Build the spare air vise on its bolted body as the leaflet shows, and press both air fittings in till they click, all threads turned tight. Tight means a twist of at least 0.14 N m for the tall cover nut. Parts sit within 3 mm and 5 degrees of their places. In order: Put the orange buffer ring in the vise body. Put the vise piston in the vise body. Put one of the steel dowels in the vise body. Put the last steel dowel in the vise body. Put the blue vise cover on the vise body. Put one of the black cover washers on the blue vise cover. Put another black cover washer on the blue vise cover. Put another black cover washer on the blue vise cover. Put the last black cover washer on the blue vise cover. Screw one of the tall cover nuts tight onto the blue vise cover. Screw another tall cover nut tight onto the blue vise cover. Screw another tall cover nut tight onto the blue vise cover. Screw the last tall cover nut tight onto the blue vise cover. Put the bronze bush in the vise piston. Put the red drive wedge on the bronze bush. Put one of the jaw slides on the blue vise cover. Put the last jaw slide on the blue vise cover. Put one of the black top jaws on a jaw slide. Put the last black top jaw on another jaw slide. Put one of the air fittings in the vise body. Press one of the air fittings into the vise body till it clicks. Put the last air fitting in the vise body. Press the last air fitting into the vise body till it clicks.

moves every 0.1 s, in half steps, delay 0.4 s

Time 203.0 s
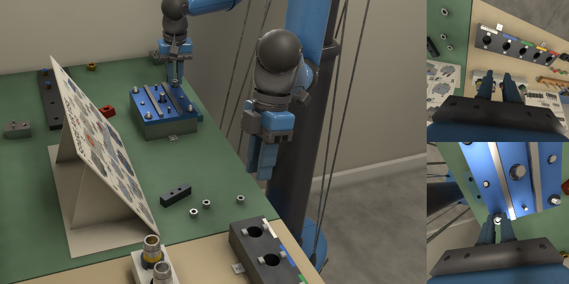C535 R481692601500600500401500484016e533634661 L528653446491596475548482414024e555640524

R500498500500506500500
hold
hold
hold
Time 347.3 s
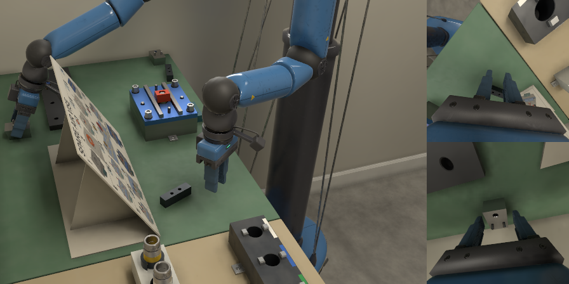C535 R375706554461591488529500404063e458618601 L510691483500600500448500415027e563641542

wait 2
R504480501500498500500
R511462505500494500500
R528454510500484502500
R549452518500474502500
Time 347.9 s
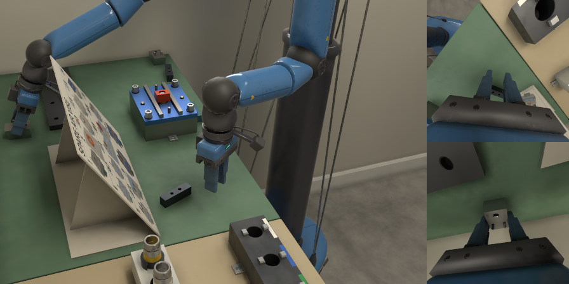C535 R375706554461591488529500404041e458618600 L510691483500600500448500415027e563641542

R566452524500468500500
R576452526500462500500
R583456529500458502500
R585456531498456502500
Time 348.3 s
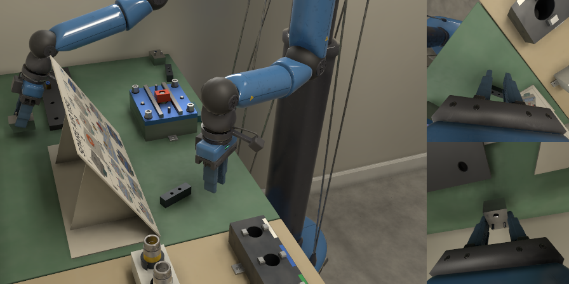C535 R380699556462591485537500407041e465624605 L510691483500600500448500415027e563641542

R585456531500456500500
R587458531500456500500
R587460531500456500500
R589464533500454500500
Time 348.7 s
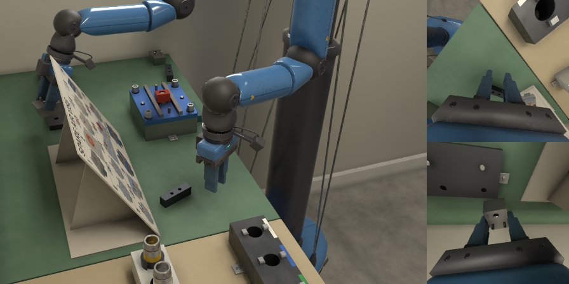C535 R397690562468591475563500422041e482635617 L510691483500600500448500415027e563641542

R591468534500454500500
R594474536500454500500
R596480536500452500500
R596486536500452500500
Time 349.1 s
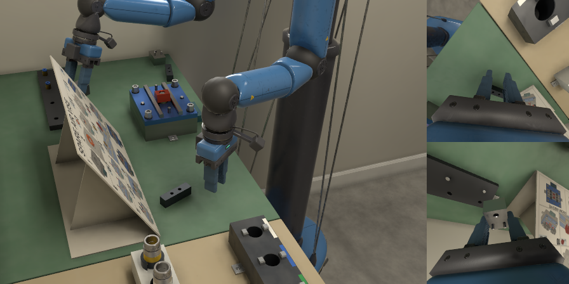C535 R416681569479591466585500447041e496640627 L510691483500600500448500415027e563641542

R596490536500452500500
R596494538500452500500
R596498538500452500500
R592500536500454498500
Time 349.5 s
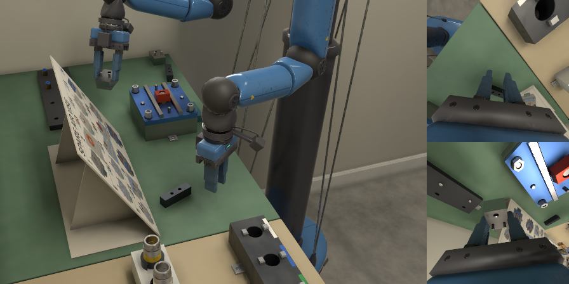C535 R438676576492592460598500481041e510641634 L510691483500600500448500415027e563641542

R579506532500460498500
R555520521498472500500
R532530512500484500500
R513528506
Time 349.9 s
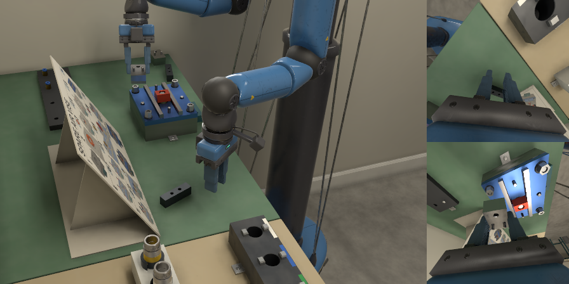C535 R459676585507592460599500517041e524640641 L510691483500600500448500415027e563641542

R503516504500498500500
R500504502
R500498500
hold
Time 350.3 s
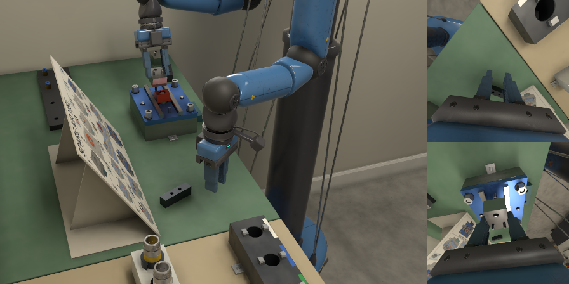C535 R470681589514591462594500535041e532638645 L510691483500600500448500415027e563641542

hold
hold
R500498500
R500502498500498500500
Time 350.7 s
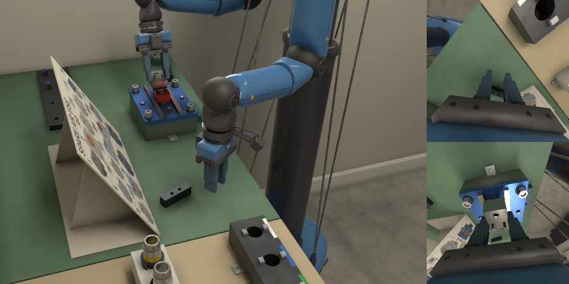C535 R469683589514591462594500535041e533637645 L510691483500600500448500415027e563641542

R500506498
R500506500
R502506500
R502506502
R500506502
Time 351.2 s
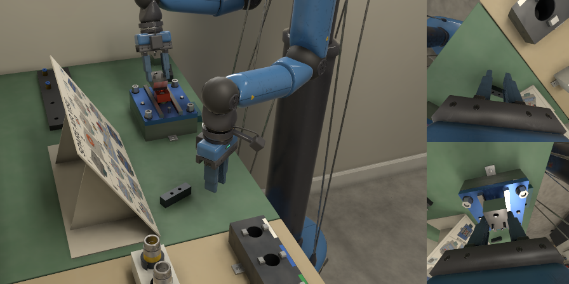C535 R469684589515591462593500536041e533637645 L510691483500600500448500415027e563641542

R500508500
R500508500
R500506500
R500506500
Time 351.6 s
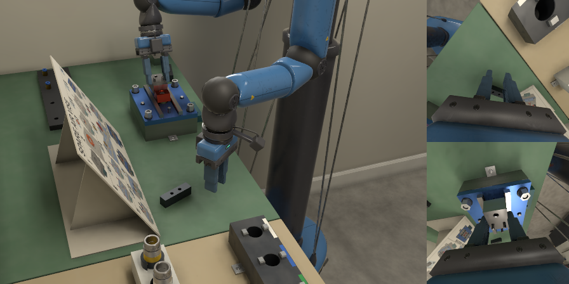C535 R470686588515591462593500536041e533637645 L510691483500600500448500415027e563641542

R500506500
R500504502
hold
hold
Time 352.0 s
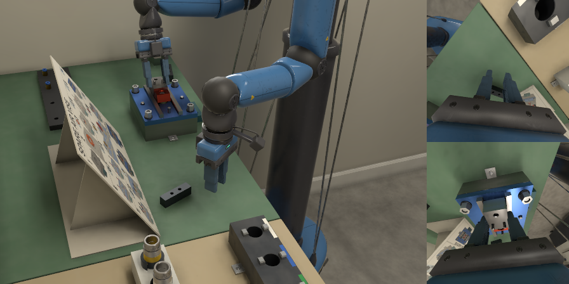C535 R469688588515591462593500536041e533637645 L510691483500600500448500415027e563641542

R502502500500500500510
R502502500500500500508
hold
hold
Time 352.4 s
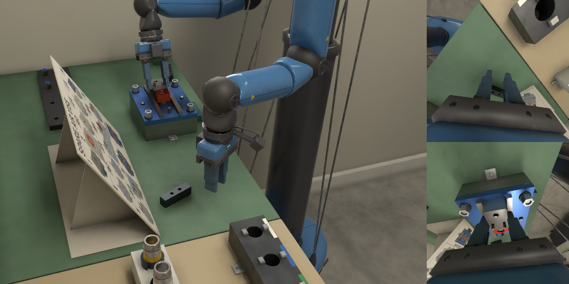C535 R469689588515591462593500536041e533637645 L510691483500600500448500415027e563641542

R500500500
hold
hold
hold
R500482500
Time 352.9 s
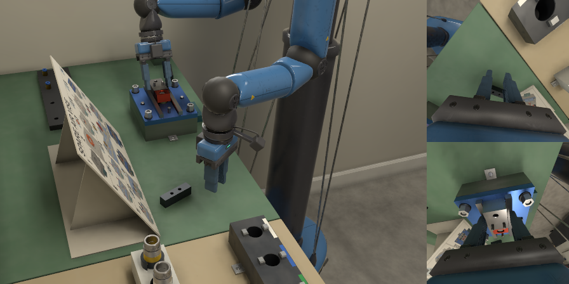C535 R470690588515591462593500536049e533637645 L510691483500600500448500415027e563641542

R500466500
R500456500
R500456500
R500464500
R500476500
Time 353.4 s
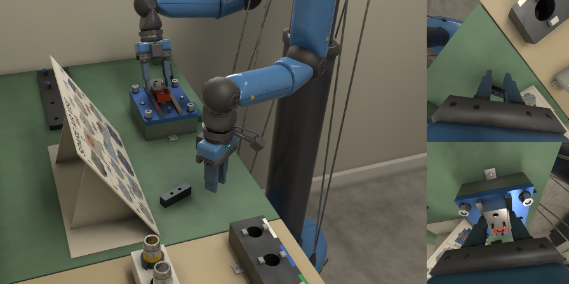C535 R470688588515591462593500536049e533637645 L510691483500600500448500415027e563641542

hold
hold
hold
R500498500 B499499495
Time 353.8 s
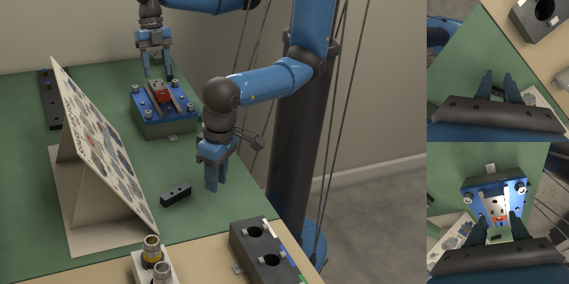C535 R469679588515591462593500536049e532638645 L510691483500600500448500415027e563641542

B495496481
B489491464
B486488451
B485488447
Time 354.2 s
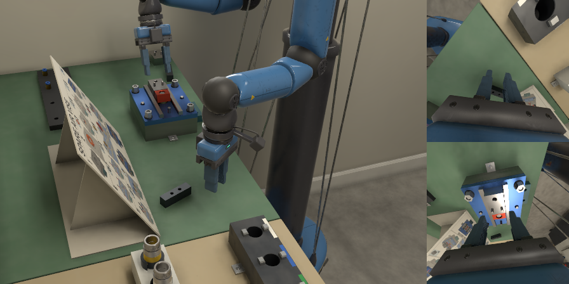C535 R469678589515591462593500536049e532638645 L510691483500600500447500415027e563641542

B486489451
B490492465
B496496483
hold
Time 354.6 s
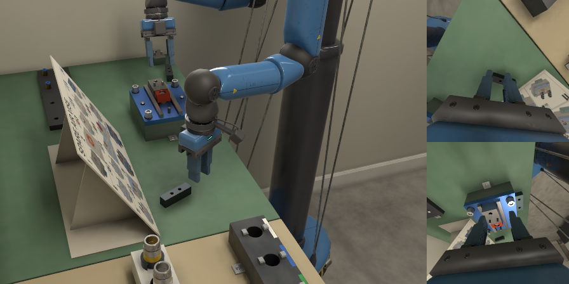C535 R471678604510591461597500525049e539638651 L499691494500600500438500422027e560641546

hold
hold
hold
hold
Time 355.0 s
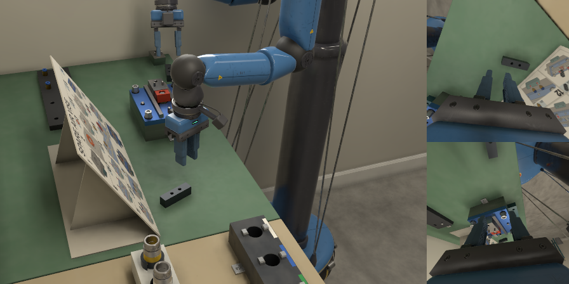C535 R475678616506591459599500516049e547638658 L493691505500600500431499428027e557641551

hold
R502500500
hold
hold
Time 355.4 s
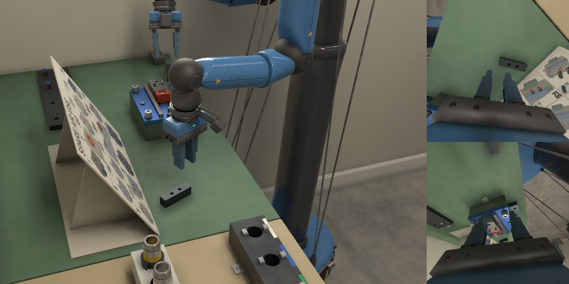C535 R474678615507591460599500516049e547638658 L492691503500600500431500427027e556641551

R497502506502512500514
R494504519504526499500
R490506532506542501500
R487508540508554501500
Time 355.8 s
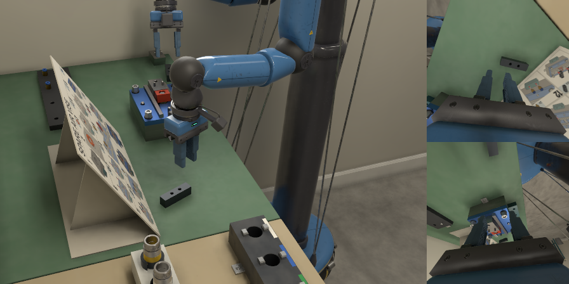C535 R474678615507591460599500516049e547638658 L493691504500600500431500427027e557641551

R487510542508560499500
R485510542510562497500
R484512545510564497500
R486512546510564497500
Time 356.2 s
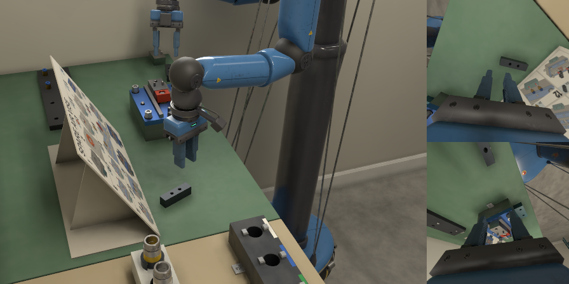C535 R473679620497593463600500492053e551636658 L493691504500600500431500427027e556641551

R488510546507564495500
R488510546507564493500
R490510546507562493500
R490510546505562493500
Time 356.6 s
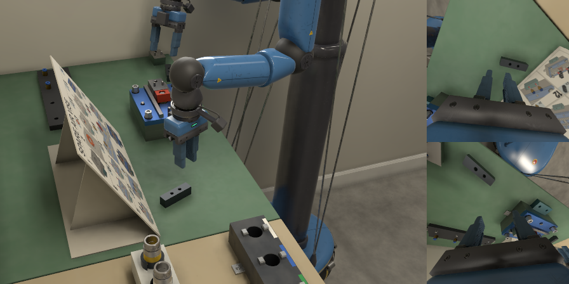C535 R469682630484595474584500446063e557634657 L493691503500600500431500427027e556641551

R492512545505564491500
R492510545503564492500
R492510545503562492500
R492510543501562490500
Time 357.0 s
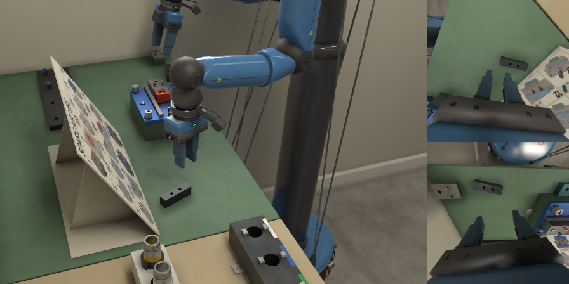C535 R467684640479597488549499413063e559634656 L493691504500600500431500427027e556641551

R494510543501564490500
R494510543499564490500
R493510541499562490500
R491508541497562492500
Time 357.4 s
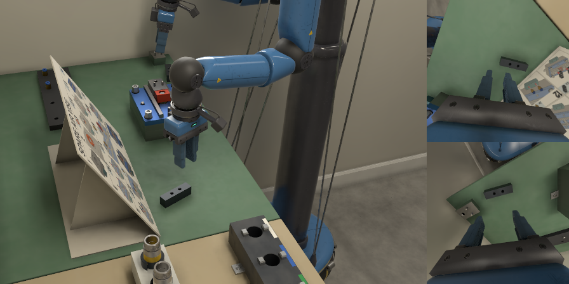C535 R465687650483599499502499400063e556635653 L493691503500600500431500427027e556641551

R493510541495564493500
R493510541495562493500
R493508537495558493500
R494510533495554495500
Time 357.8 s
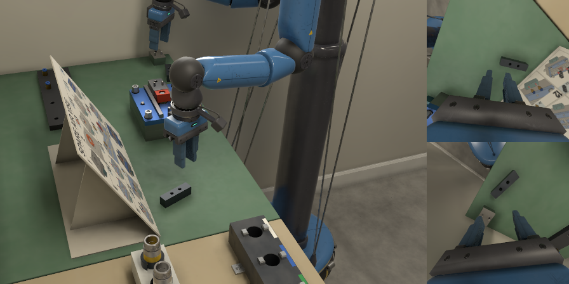C535 R464689660491600504455500411063e549637649 L493691503500600500431500427027e556641551

R494514529496546497500
R495518523497534496500
R497522510498518498500
R500520502500506500500
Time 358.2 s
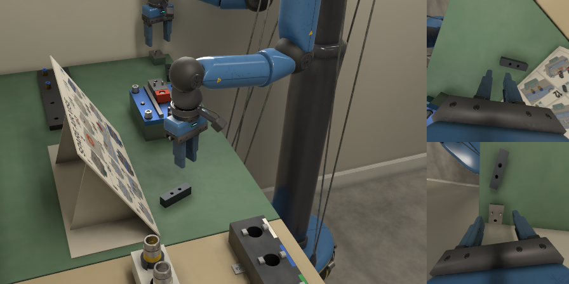C535 R462691668498600502419500441063e541639647 L493691504500600500431500427027e556641551

R500512500
R500504500
hold
hold
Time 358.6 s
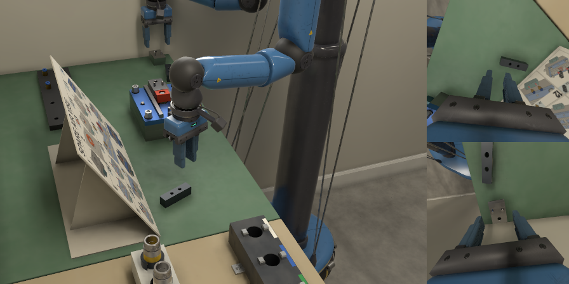C535 R461696672500600499408500460063e537640647 L493691504500600500431500427027e556641551

hold
R500514500
R500530502500502500500
R500538502
R498538500
R498530500
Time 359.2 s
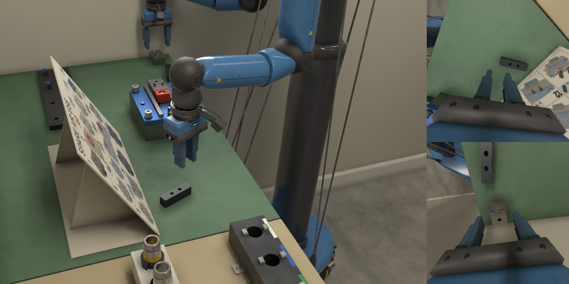C535 R461697672500600500408500460063e537640647 L493691504500600500431500427027e556641551

R500520500
R500510500
hold
hold
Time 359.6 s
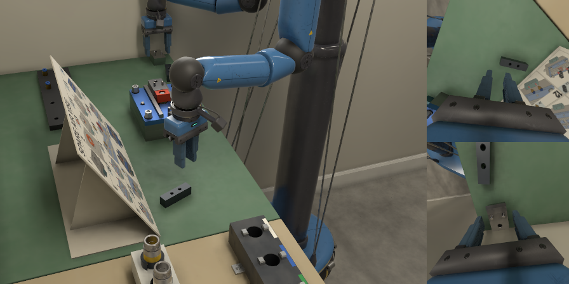C535 R461704673501600500408501461063e537640647 L493691503500600500431500427027e556641551

R502500500500500500466
hold
hold
hold
hold
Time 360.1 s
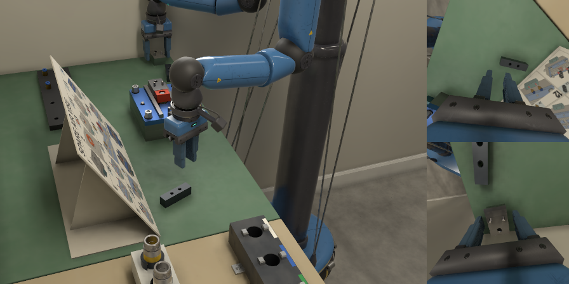C535 R461707673500600500408500461063e536640647 L493691503500600500431500427027e556641551

hold
hold
hold
R500478498500498500500
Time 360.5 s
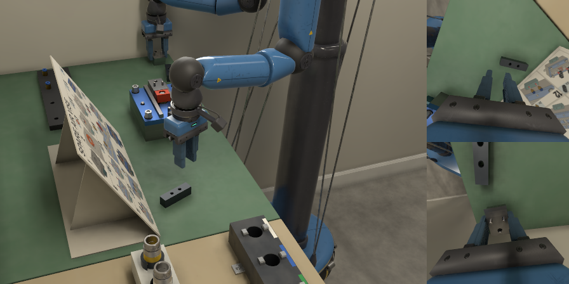C535 R461707673500600500408500461041e536640647 L493691504500600500431500427027e556641551

R501456492500492500500
R504440469500474502500
R509434444500454500500
R513444430500440500500
R512458424498434500500
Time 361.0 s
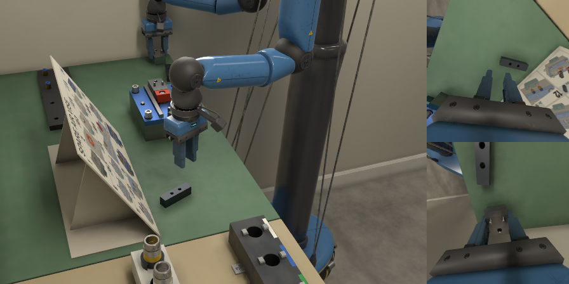C535 R461704672501600500409501459041e537640647 L492691504500600500431500427027e556641551

R512466422498434500500
R512466424498434500500
R512466424498434500500
R512466422500434500500
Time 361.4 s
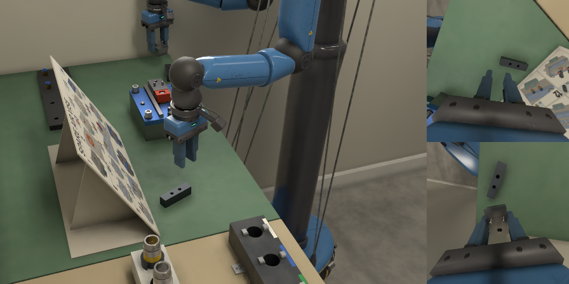C535 R463692660500600500430500429041e542639649 L493691504500600500431500427027e556641551

R514464420500432500500
R514464420498432500500
R512466422498434500500
R512468422500434500500
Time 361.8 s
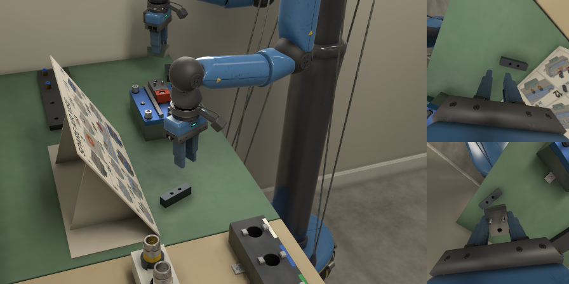C535 R466686643500600500473500404041e544638654 L492691504500600500431500427027e556641551

R512472422500434498500
R512476420498434498500
R512482420496432501500
R512488420496432503500
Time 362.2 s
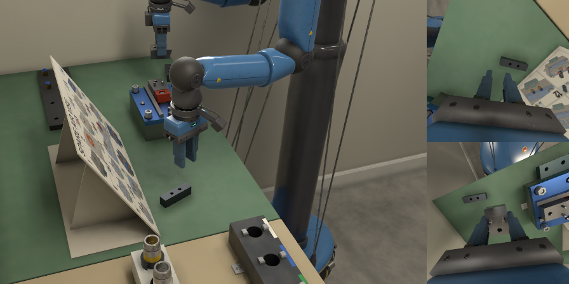C535 R469679625500600500523500403041e540639659 L493691504500600500431500427027e556641551

R512492420498434502500
R512494420498434502500
R512494422498434502500
R512496422500432500500
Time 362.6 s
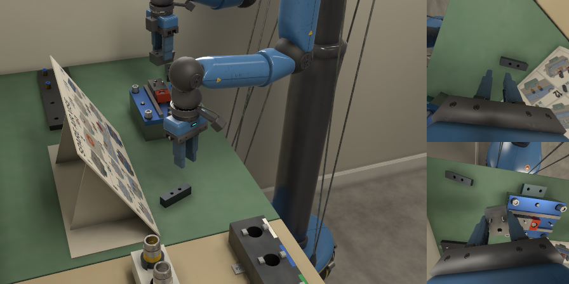C535 R471675608500600499568500427041e531641658 L492691504500600500431500427027e556641551

R514496420500432500500
R514496422500434500500
R512498426500438500500
R511504432502444498500
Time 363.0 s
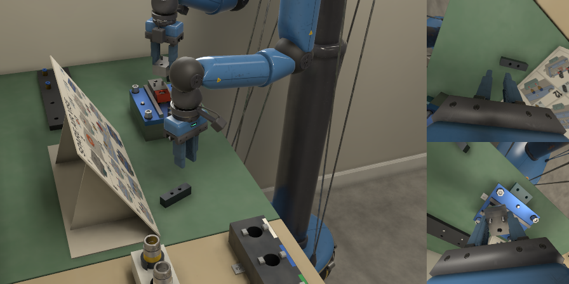C535 R474674591499600499595501469041e523641652 L493691503500600500431500427027e556641551

R508524451502458500500
R504540469500474500500
R502538488498488500500
R502524498498496500500
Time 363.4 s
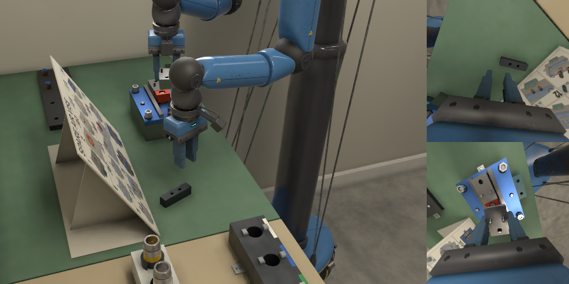C535 R477675574500600499598500518041e516640641 L493691503500600500431500427027e556641551

R502510502
hold
R500496500
hold
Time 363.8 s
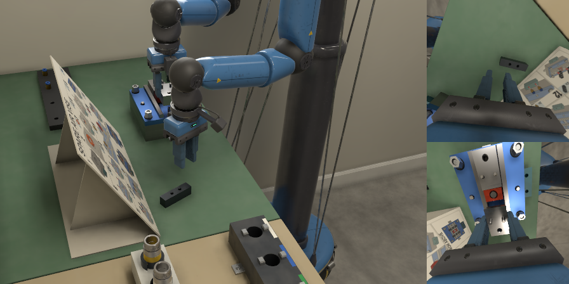C535 R477683568500600500594500535041e515640637 L493691503500600500431500427027e556641551

hold
hold
hold
R500500500
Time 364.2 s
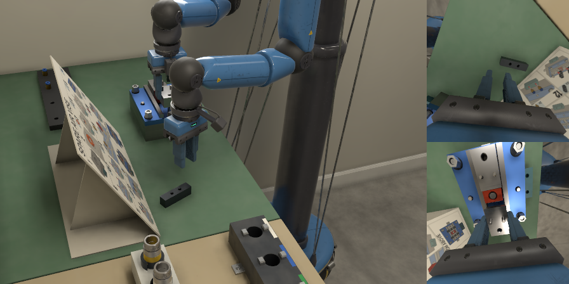C535 R478684568500600500594500535041e515640637 L493691503500600500431500427027e556641551

R498506498
R498508498
R500506500
R500506502
R500506502
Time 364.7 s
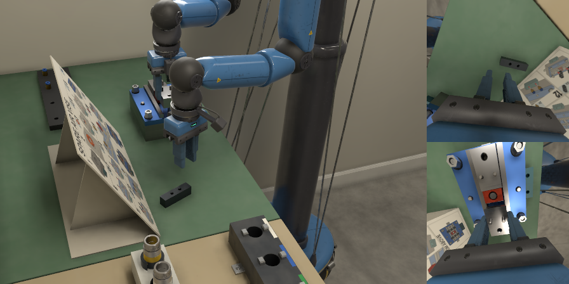C535 R477685568500600500594500535041e515640637 L493691504500600500431500427027e556641551

R500506500
R502506500
R502506500
R500506500
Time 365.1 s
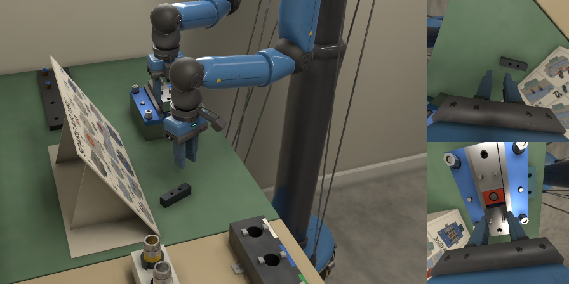C535 R477687568500600500594500535041e515640638 L493691503500600500431500427027e556641551

R500506500
R500506500
hold
hold
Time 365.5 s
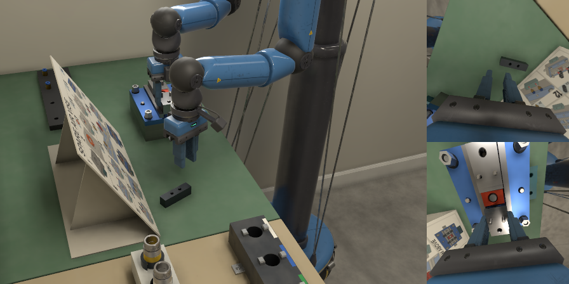C535 R477689568500600500594500535041e515640638 L493691503500600500431500427027e556641551

hold
R500502500500500500510
R500502500500500500508
hold
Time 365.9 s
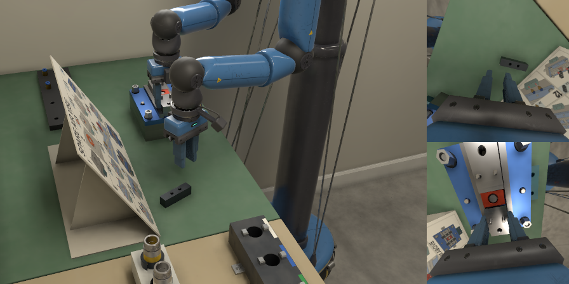C535 R477691568500600500594500535041e515640638 L493691503500600500431500427027e556641551

hold
hold
hold
hold
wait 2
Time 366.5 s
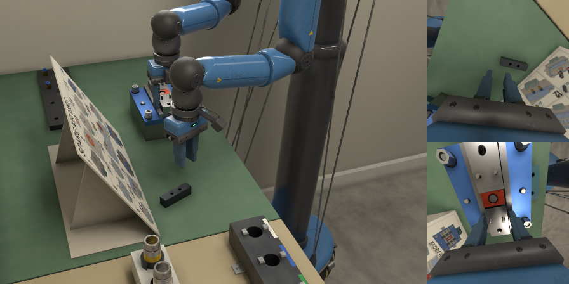C535 R477691568500600500594500535049e515640638 L493691504500600500431500427027e556641551

R502480502
R500458502
R499434508
R499422520500502500494
R497446551500504500500
R497482581500506500500
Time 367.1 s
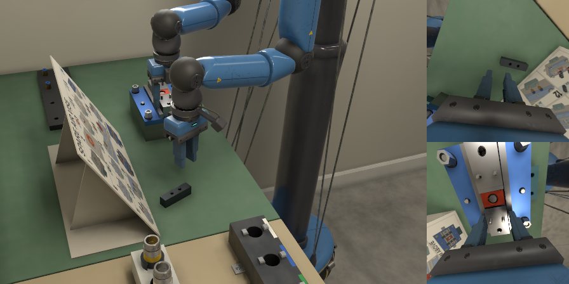C535 R477689568500600500594500535049e515640638 L493691504500600500431500427027e556641551

R496510595500506500500
R495524598502506500500
R494530596502508500500
R496530593502508500500
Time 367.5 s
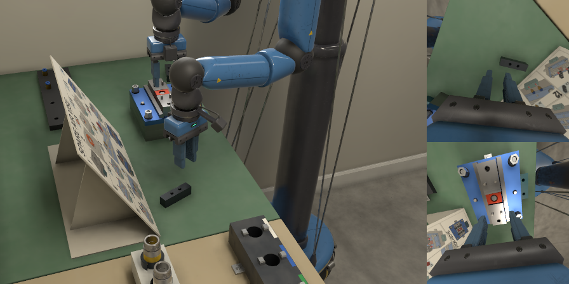C535 R477676573500600499594501534043e516640640 L493691503500600500431500427027e556641551

R496530593502506500500
R494530594500506500500
R494530596500506500500
R494530596502506502500
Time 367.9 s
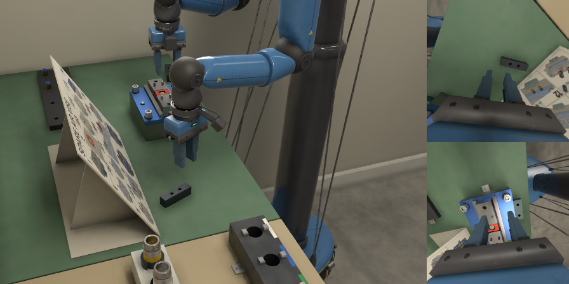C535 R476680595500600499596500529043e525641655 L493691504500600500431500427027e556641551

R494530594502508502500
R494530594502508502500
R494530592502506502500
R495528583502506500500
